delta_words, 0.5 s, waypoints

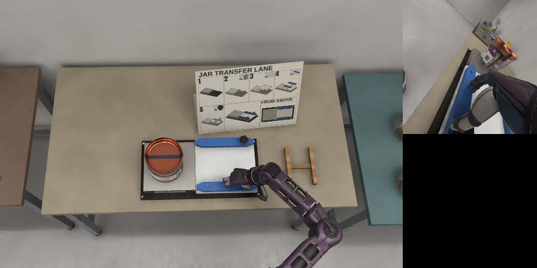R 172 1528 407, 0 100 0, -99 0 17, 66, tips 18 -5 104, 20 74 105, 6 74 105, -9 34 55, -18 33 50. Base. Camera 1608, 2 93 38, 100 -3 0

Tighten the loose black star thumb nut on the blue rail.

R right 20 away 25 ccw 7 close 14t496514500i500500500m500500500r500500499l500500499 B500501501
